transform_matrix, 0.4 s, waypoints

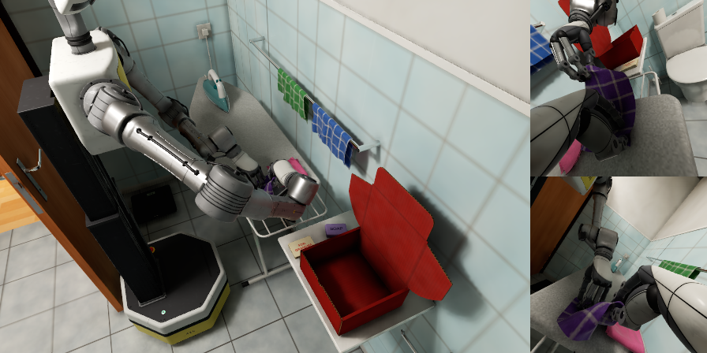R 510 -279 132, 1 47 -88, 1 88 47, 0, tips 18 44 133, 25 58 135, 6 60 134, -11 55 132. L 447 -182 35, 6 -8 -100, -56 82 -10, 17, tips 17 -37 132, 24 -69 134, 7 -73 134, -11 -72 132. Base. Camera 183 -1079 999, 24 67 -70, 92 -39 -6
right matrix: -1.000 0.010 0.009 0.510 0.013 0.883 0.469 -0.279 -0.004 0.469 -0.883 0.132; gripper: 0.000; thumb: 0.018 0.044 0.133; index: 0.025 0.058 0.135; middle: 0.006 0.060 0.134; ring: -0.011 0.055 0.132
left matrix: -0.824 -0.564 0.057 0.447 -0.567 0.820 -0.079 -0.182 -0.003 -0.097 -0.995 0.035; gripper: 0.017; thumb: 0.017 -0.037 0.132; index: 0.024 -0.069 0.134; middle: 0.007 -0.073 0.134; ring: -0.011 -0.072 0.132
base: 0.000 0.000 0.000

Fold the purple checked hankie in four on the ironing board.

right matrix: -1.000 0.010 0.010 0.510 0.013 0.883 0.468 -0.279 -0.004 0.469 -0.883 0.133; thumb: 0.019 0.060 0.126; index: 0.023 0.048 0.131; middle: 0.007 0.055 0.132; ring: -0.011 0.056 0.132
left matrix: -0.823 -0.564 0.060 0.448 -0.568 0.819 -0.083 -0.183 -0.003 -0.102 -0.995 0.031; gripper: 0.029; thumb: 0.015 -0.028 0.134; index: 0.025 -0.072 0.136; middle: 0.007 -0.073 0.135; ring: -0.011 -0.073 0.132
